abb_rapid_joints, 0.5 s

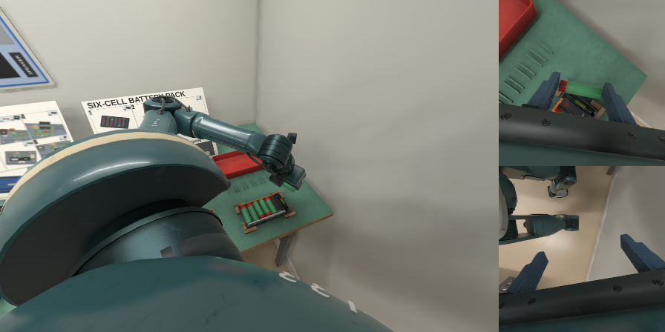R joints -8 147 34 143 -31 48 -46, 242 -137 232, -2 18 -98, 99 17 1, 110. L joints 67 74 -81 137 -133 79 78, 404 288 87, 49 11 -86, 19 -98 -1, 64. Torso joints 355. Base. Head 53 42. Camera 79 67 489, 44 59 -67, 80 -60 0
T_ROB_R: MoveAbsJ [-8.1,146.9,33.6,143.2,-30.9,48.4,-45.8], vmax, fine, tool0;
T_ROB_R: g_MoveTo 110.0;
T_ROB_L: MoveAbsJ [67.5,74.3,-81.0,136.8,-133.3,78.5,77.8], vmax, fine, tool0;
T_ROB_L: g_MoveTo 64.1;
Set_torso [355.2];
Set_base [0.0,0.0,0.0];
Set_head [53.1,42.3];

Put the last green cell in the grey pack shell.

T_ROB_L: MoveAbsJ [65.8,83.4,-81.5,139.9,-121.2,65.2,47.6], vmax, fine, tool0;
T_ROB_L: g_MoveTo 53.2;
Set_base [-0.2,-0.1,0.0];
Set_head [52.9,42.3];
